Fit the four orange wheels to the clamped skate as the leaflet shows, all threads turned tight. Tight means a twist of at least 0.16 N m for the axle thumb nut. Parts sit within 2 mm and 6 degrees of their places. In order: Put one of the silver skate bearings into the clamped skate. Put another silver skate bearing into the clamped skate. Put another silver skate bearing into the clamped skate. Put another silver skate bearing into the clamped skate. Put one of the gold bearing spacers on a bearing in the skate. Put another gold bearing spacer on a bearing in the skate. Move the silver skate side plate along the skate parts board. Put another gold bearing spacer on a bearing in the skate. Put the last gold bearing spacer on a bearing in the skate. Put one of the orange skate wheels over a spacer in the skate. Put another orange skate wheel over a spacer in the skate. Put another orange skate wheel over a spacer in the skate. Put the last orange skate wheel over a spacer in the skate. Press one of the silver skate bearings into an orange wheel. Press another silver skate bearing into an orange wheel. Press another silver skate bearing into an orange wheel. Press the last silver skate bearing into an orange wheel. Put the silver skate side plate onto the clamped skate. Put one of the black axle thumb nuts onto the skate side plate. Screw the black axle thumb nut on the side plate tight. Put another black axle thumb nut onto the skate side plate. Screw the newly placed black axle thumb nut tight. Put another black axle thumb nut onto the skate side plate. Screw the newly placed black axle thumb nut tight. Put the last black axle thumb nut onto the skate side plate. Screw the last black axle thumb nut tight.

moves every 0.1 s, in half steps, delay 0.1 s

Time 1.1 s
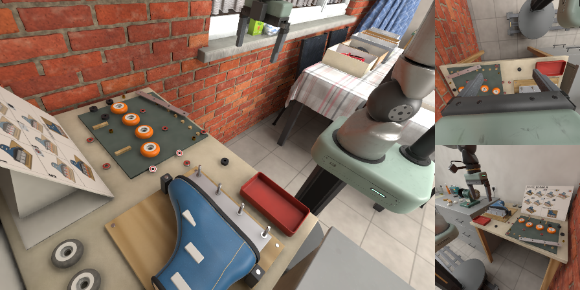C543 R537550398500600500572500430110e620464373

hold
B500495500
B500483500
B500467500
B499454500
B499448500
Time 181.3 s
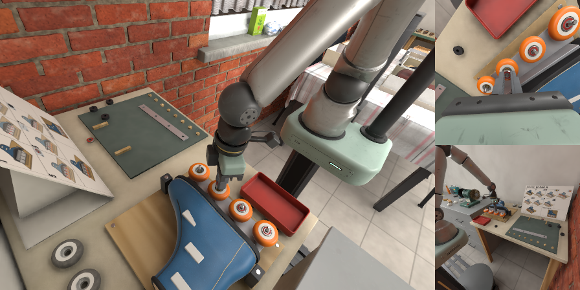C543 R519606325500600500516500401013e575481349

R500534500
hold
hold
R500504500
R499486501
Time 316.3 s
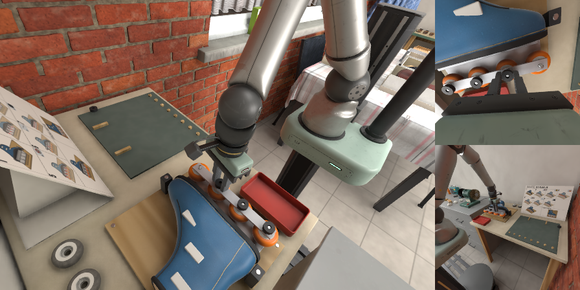C543 R519606325500600500450500586026e553483379

R500500500500602500500
R500500500500604500500
R500500500500602500500
R500500500500602500500
R500500500500602500500
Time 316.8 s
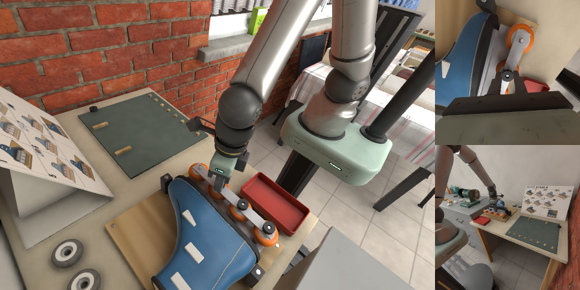C543 R519607325500600500542500591026e559481372

R500500500500604500500
R500500500500604500500
R500500500500602500500
R500500500500602500500
R501500499500602500500
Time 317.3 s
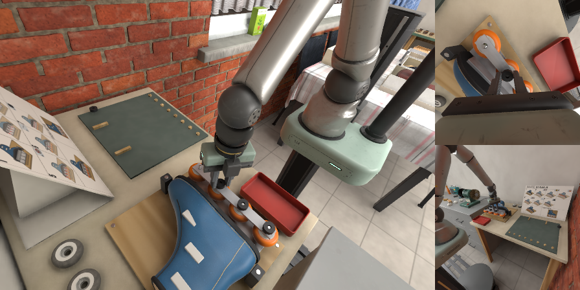C543 R519607325500600500599500515026e564480365

R500500500500602500500
R500500500500602500500
R500500500500602500500
R500500500500602500500
R500500500500604500500
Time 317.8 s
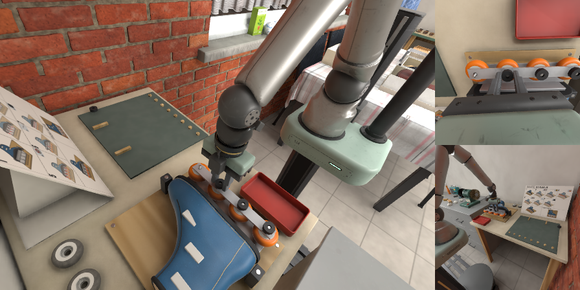C543 R519607325500600500568500427026e569480359

R500500500500604500500
R500500500500602500500
R500500500500602500500e524506467
R500500500500602500500
R500498500500602500500
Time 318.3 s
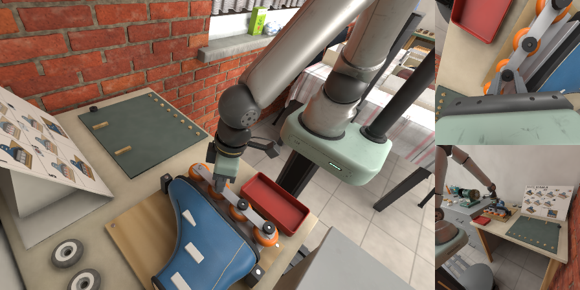C543 R519607325500600500477500403026e574481351

R500498500500602500500
R500498500500602500500
R500498500500604500500
R500498500500604500500
R500498500500602500500
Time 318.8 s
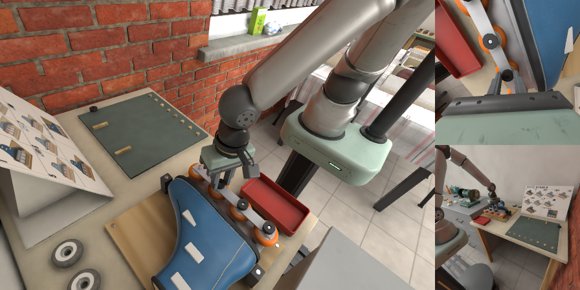C543 R519607325500600500406500465026e580483343

R500498500500602500500
R500498500500602500500
R500498500500602500500
R500498500500602500500
R500498500500600500500
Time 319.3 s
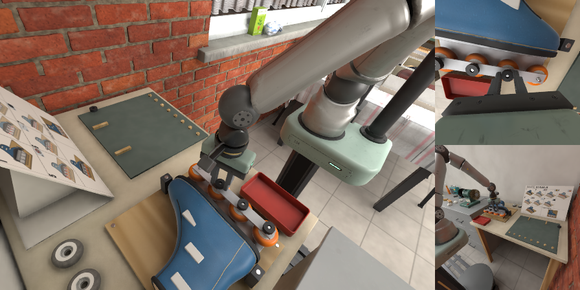C543 R519607325500600500418500557026e586487335

R501498499500588500500
R501498499500564500510
R500498500500510500500
R500500500500458500500
R499500501500422500500
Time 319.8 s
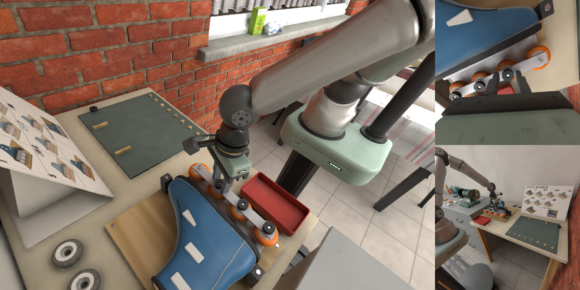C543 R519606325500600500453500588036e590491329

R500500500500404500500
R500500500500398500500
R500500500500398500500
R501500501500398500500
R500500500500398500500
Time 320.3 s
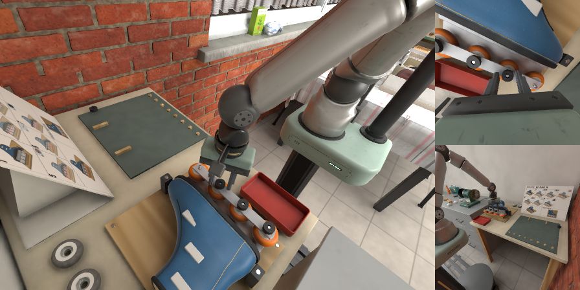C543 R519607325500600500401500517036e584486337

R500500500500396500500
R500500500500398500500
R500500500500398500500
R500500500500398500500
R500500500500398500500
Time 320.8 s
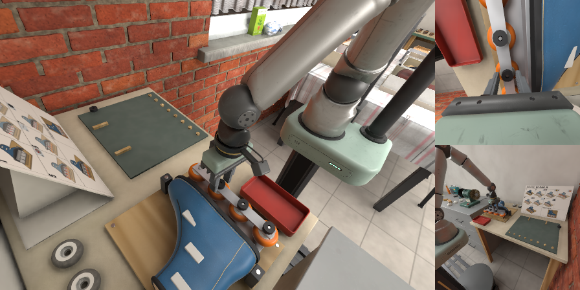C543 R519607325500600500431500427036e578482346

R500498500500398500500
R500500500500398500500
R500500500500398500500
R500500500500398500500
R500500500500398500500
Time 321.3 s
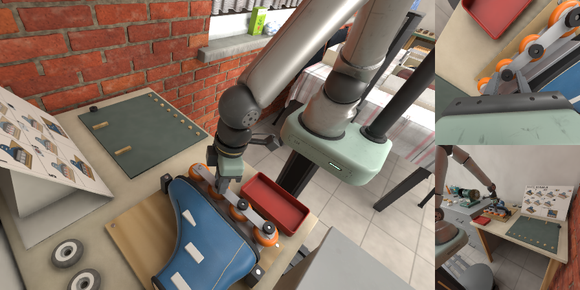C543 R519607325500600500521500402036e573480353

R500500500500398500500
R500500500500396500500
R500500500500396500500
R500500500500398500500
R500500500500398500500
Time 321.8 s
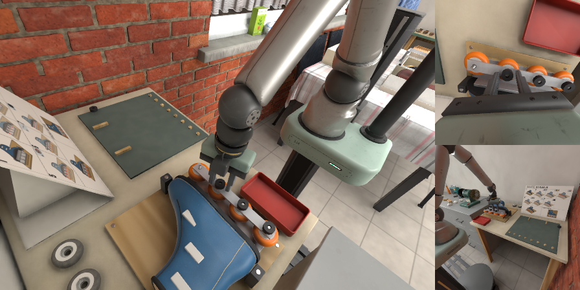C543 R519607325500600500593500464036e567480360

R500500500500398500500
R500500500500398500500
R501500501500398500500
R501500501500398500500
R500500500500398500500e484502518
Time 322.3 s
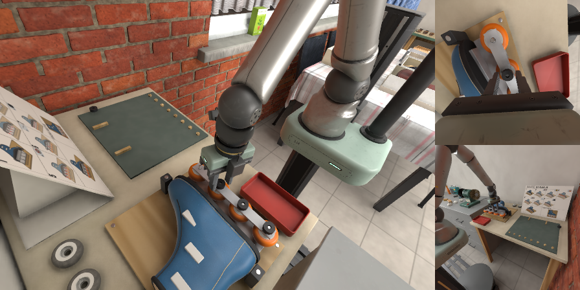C543 R519606325500600500583500556036e562480367

R500500500500398500500
R500500500500398500500
R499500501500398500500
R500500500500396500500
R500500500500396500500
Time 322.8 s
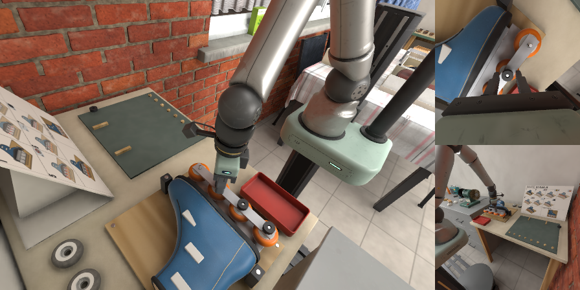C543 R519606325500600500500500600036e557481373

R500500500500400500500
R500502500500414500500
R500502500500432500500
R500500500500462500500
R500500500499488499500
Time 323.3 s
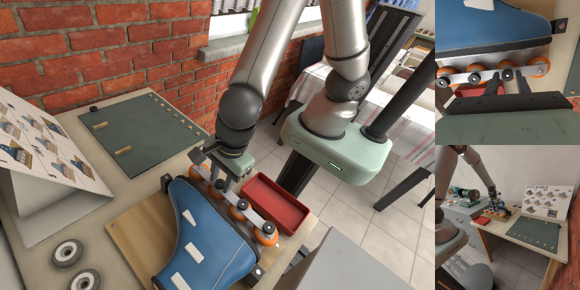C543 R519607325500600500429500570036e552484380

hold
hold
R501500499500528500486
R500500500500558500500
R500500500500582500500
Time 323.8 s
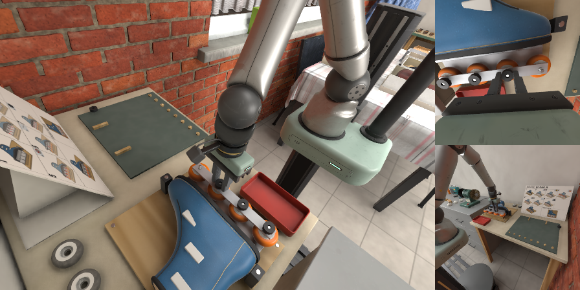C543 R519607325500600500438500578025e552484380

R500500500501598501500
R500500500501604501500
R500498500500606500500
R500498500500606500500
R500498500500606500500
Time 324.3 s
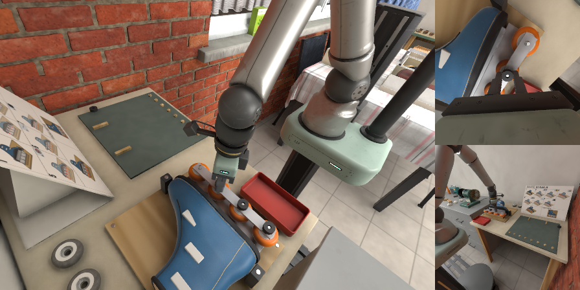C543 R519607325500600500527500596025e557481373

R500498500500606500500
R500498500500606500500
R500498500500606500500
R500498500500606500500
R500498500500606500500
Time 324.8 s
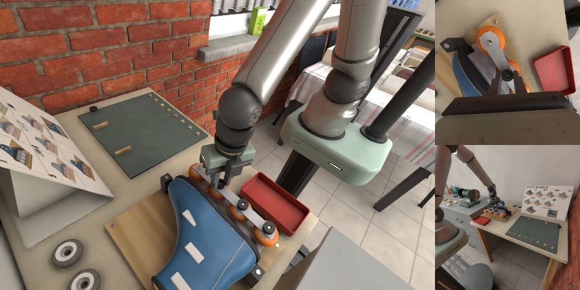C543 R519607325500600500596500529025e563480366

R500498500500606500500
R500498500500606500500
R500498500500606500500
R500498500500606500500
R500498500500606500500
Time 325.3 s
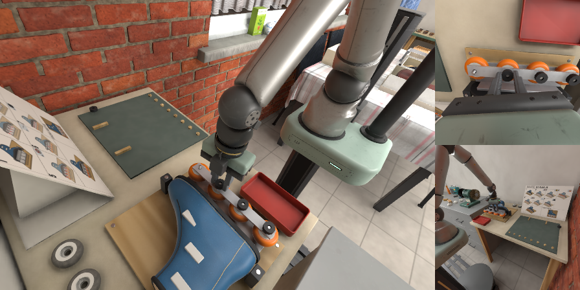C543 R519607325500600500575500434025e568480359

R500498500500606500500
R500498500500606500500
R500498500500606500500
R501498499500602500490
R501498499500588500490e521506473
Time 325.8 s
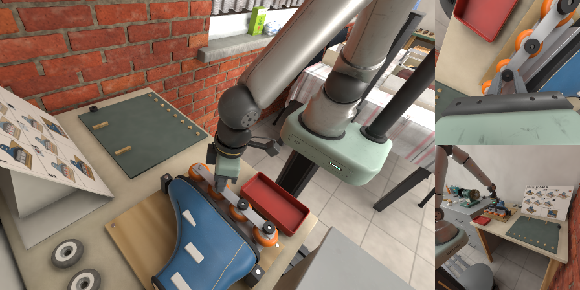C543 R519607325500600500485500401025e573481352

R500498500500570500490
R500498500500540500500
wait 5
R501496499
hold
hold
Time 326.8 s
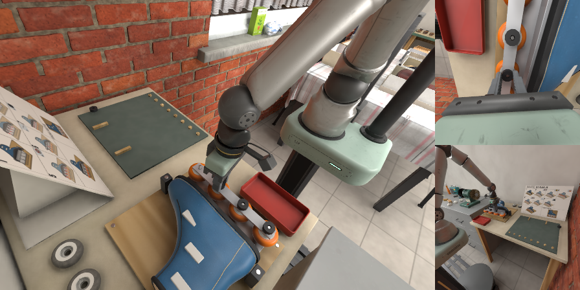C543 R519607325500600500445500416024e577482347

R501494499500522500500
R501494499500544500500
R501494499500552500500
R501494499500552500500
R501494499500552500500
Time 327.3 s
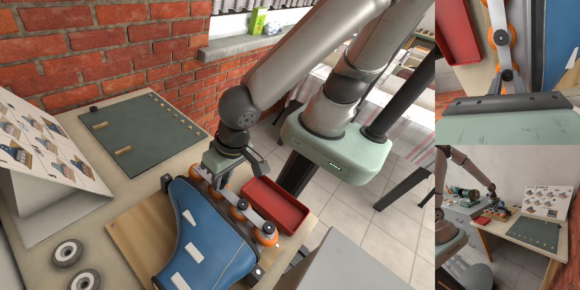C543 R519607325500600500422500437024e578482345

R501494499500554500500
R501494499500554500500
R501494499500552500500
R501494499500552500500
R501494499500554500500
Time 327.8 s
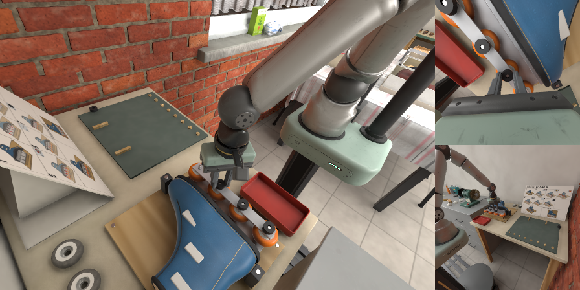C543 R519607325500600500402500481024e581484341

R501494499500554500500
R501494499499552501500
R501494499499540501500
R501494499500528500500
R501500501500494500500
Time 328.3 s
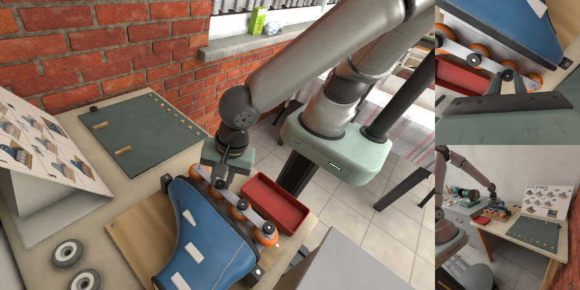C543 R519607325500600500402500522025e584485338

R501500501
hold
hold
hold
R501500501500504500500
R501500501500506500500
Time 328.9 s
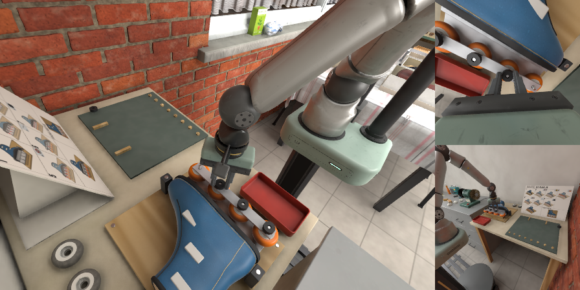C543 R519607325499600500402499518024e583485338

hold
hold
R501500501501506499511
hold
R500500500
hold
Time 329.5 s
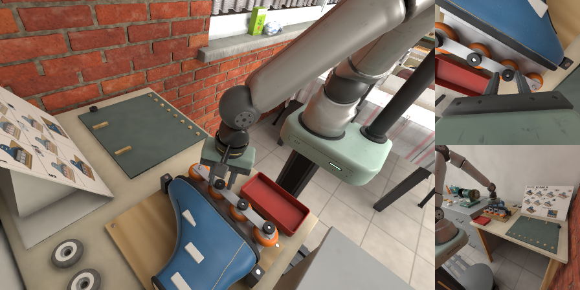C543 R519607325500600500402500520035e584485338

R499492501
R494476503
R477468517501492501500
R451472538506480500500
R429480557507472499500
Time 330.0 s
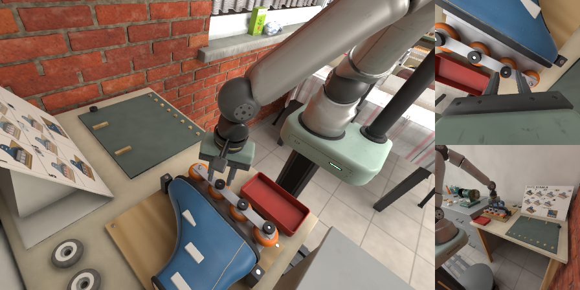C543 R517603327499600501402499519035e584484339

R421488562510468499500
R418492565511464500504
R415496565511464500500
R415498565510464501500
R417500567508464503500
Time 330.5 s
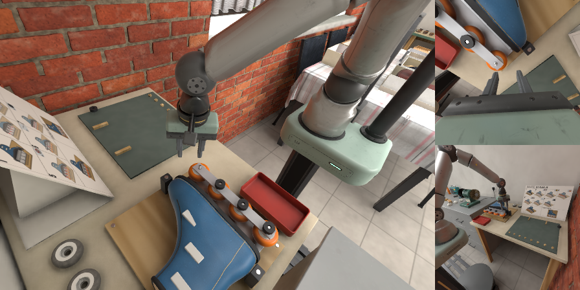C543 R496599344499600510401500488039e570488342

R415500565510464504500
R415502565510464504500
R415504565510464504500
R415504565508466506500
R414504564510466507500
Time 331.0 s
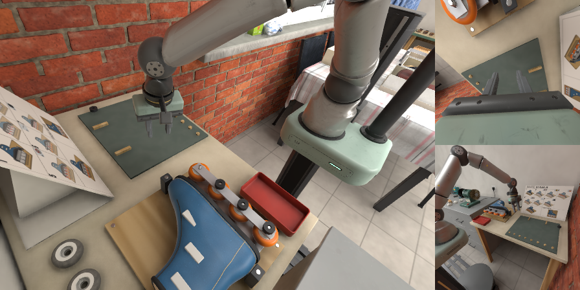C543 R473600362492598517411500455039e555495348

R414506564510464507500
R415508562507464507500
R415508562507464507500
R414508564507464510500
R414512561507464510500
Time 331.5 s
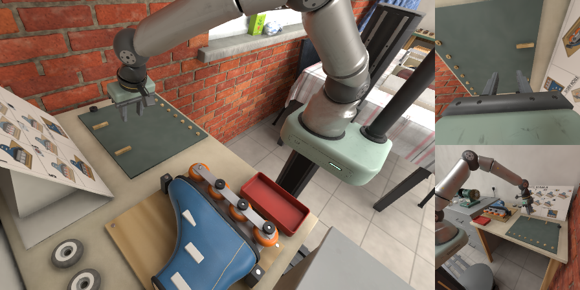C543 R449601379480596520431501428039e540503359

R414514561506464508500
R414514561504464510500
R414516561503464511500
R415518559503464511500
R418524557503464511500
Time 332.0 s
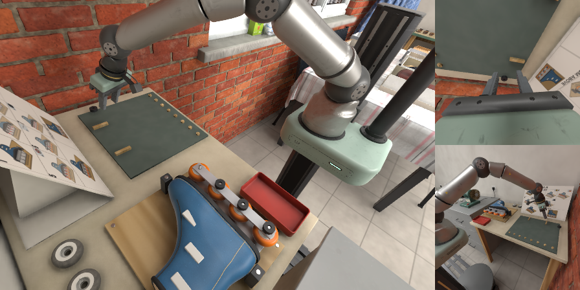C543 R425605396466593515460500409039e527514376

R421528554503466511500
R431534547501470510500
R445538535501476507500
R463536523500484506500
R483532509
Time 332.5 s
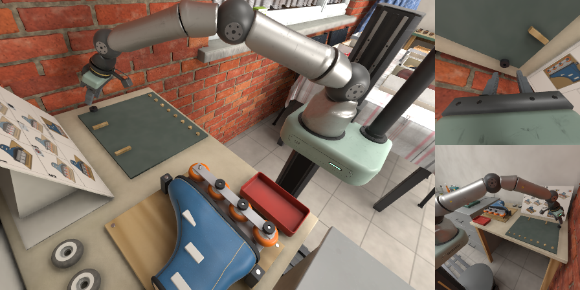C543 R406613410455589506488500401039e517533394

R494522503
hold
hold
hold
hold
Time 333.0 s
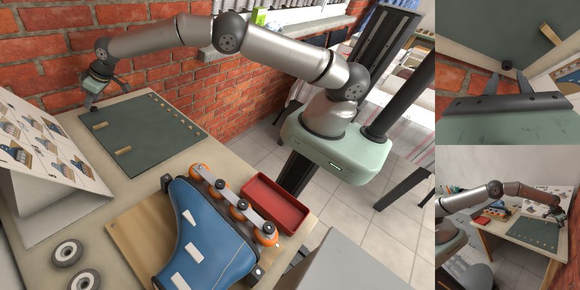C543 R403618411454588504491500400039e516539397

hold
R500502500
hold
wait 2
R501508499
R501518499
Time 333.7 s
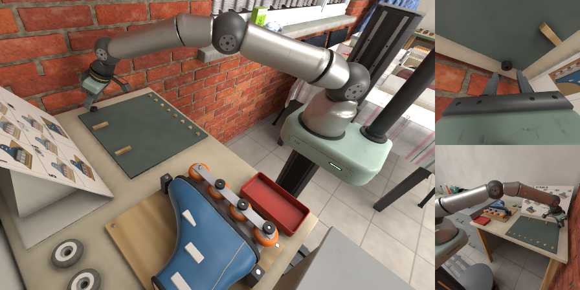C543 R403619411454588504491500400039e516539397

R500522500
R500522500501500501500
R500518500
R500512500
hold
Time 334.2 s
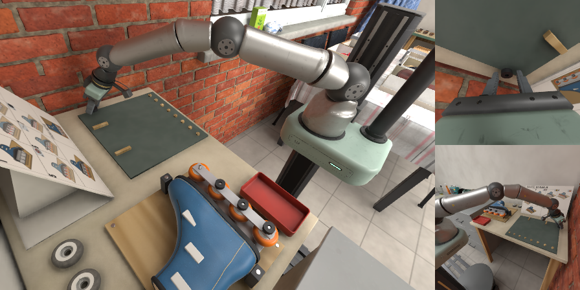C543 R404624411453588505491500400039e516542396

R500502500
R500500500500500500461
hold
R500500500
hold
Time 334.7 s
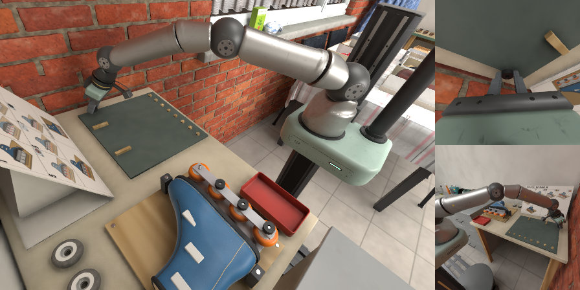C543 R403625411453588505491500400026e515542397

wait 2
R500482500
R503462497500498500500
R517442486500486500500
R535436473499474499500
R549442462499466499500
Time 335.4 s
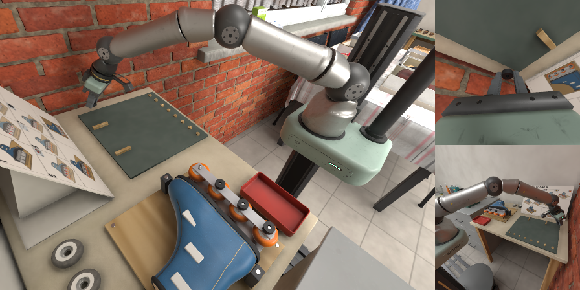C543 R406615409453588501498500400026e517535397

R558456456500464500500
R562466452500462500500
R565472449500462500500
R566476448499462499500
R569480448500462497500
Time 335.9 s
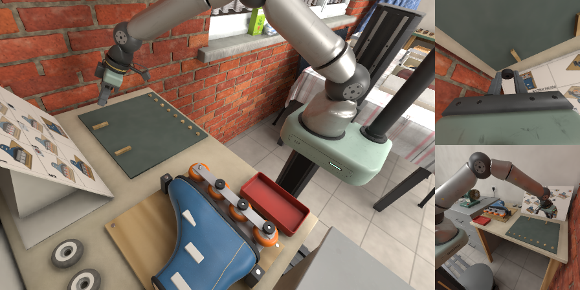C543 R422605396455588485532501405026e527511402

R569482450500462497500
R568484449499462499500
R568486449500462500500
R571488449500464500500
R572490448499464499500
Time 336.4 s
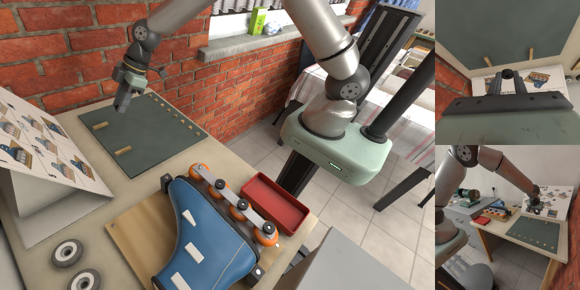C543 R441600382463588471564501423026e537499408

R571490449499462499500
R569492450499462499500
R571492449500462500500
R571494449500462500500
R571496449500462497500
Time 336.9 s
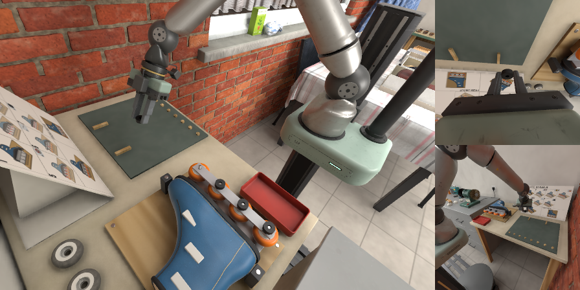C543 R461597368476588460587501450026e544492412

R572496450500464497500
R572496450500464500500
R573500449500462500500
R572502450499462499500e508490492
R571502452499462499500e507492490
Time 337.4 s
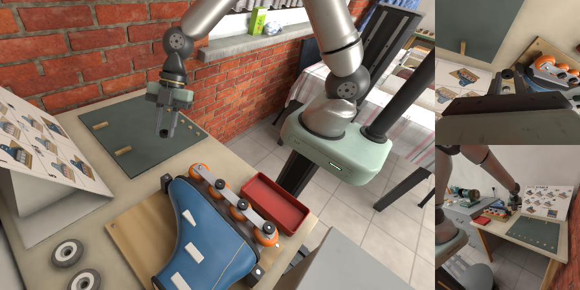C543 R481597354492588454599500484026e549488413

R572502450500462500500e504494493
R571506452500464500500
R568508455500466500500
R559514460500472500500
R549518467501478499500
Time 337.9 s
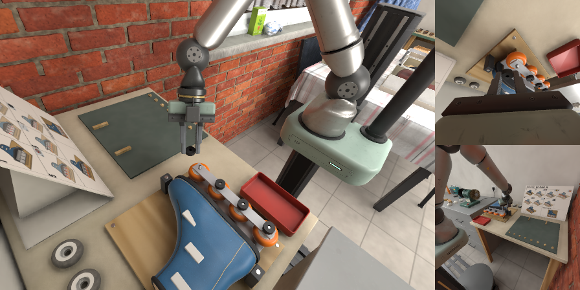C543 R500598341507588454598501517026e550487410

R533522479
R514522489499496499500
R504514499
hold
R500500500
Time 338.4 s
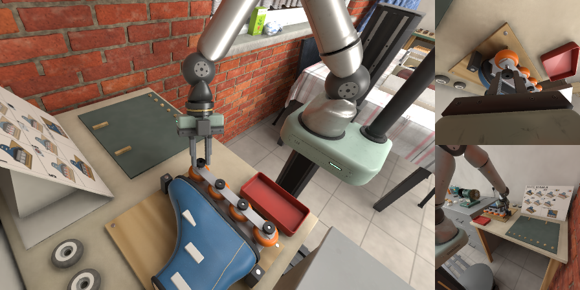C543 R506603337512588454597500525026e547489409

hold
R499502501500498500500
R499506501500492500500
R500508500500484500500
R500510500500476500500
R500508500500472500500
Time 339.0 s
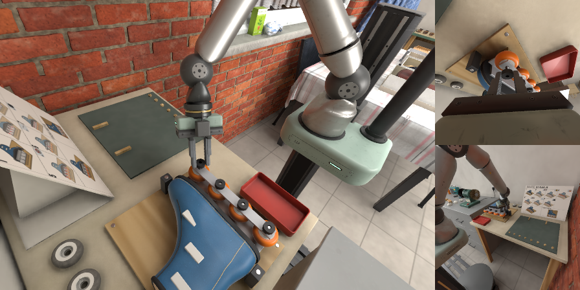C543 R506604337515588455595500531026e545490409

R500510500500472500500
R500506500501474501500
R500504500500484500500
R500504500500492500500
hold
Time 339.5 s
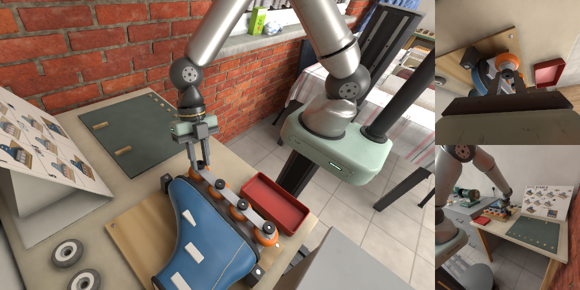C543 R506606337524588460586500551026e541495409

hold
R500500500500500500500
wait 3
R500500500500500500510
hold
hold
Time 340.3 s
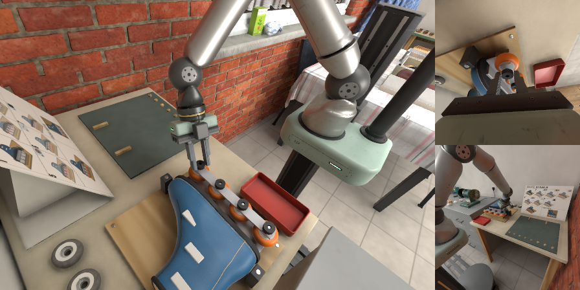C543 R506606337525588460586500552036e541495409

hold
R500502500501500501500
R499502499504498504500
R499504499511498508500
R500504500520500511500
R500504503525500514500
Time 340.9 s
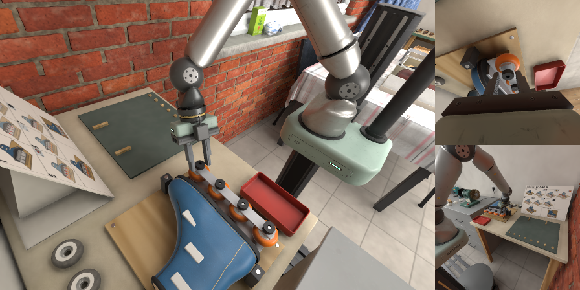C543 R506606337522591464585500552036e542493406

R499502504527500516500
R497500503527500518500
R497500503525500517500
R500500503523500514500
R497500503520500511500
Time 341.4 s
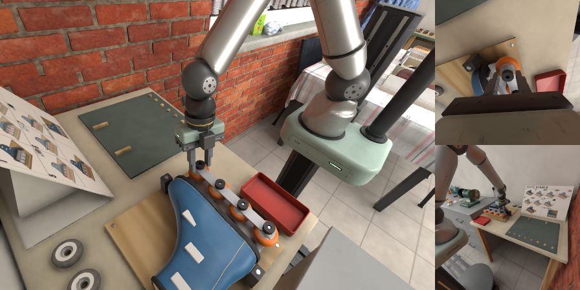C543 R506607338508599487585500552036e549485390

R499498501516500510500
R500500500513500507500
R500500500507490504500
R500500500503464503500
R499500501500438500500
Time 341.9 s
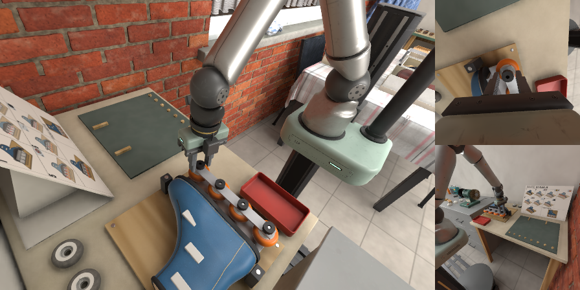C543 R506607338500600500584500555036e552483382

R500502500500422500500
R500502500500414500500
R501500501500410500500
R500500500500410500500
R500500500500412500500
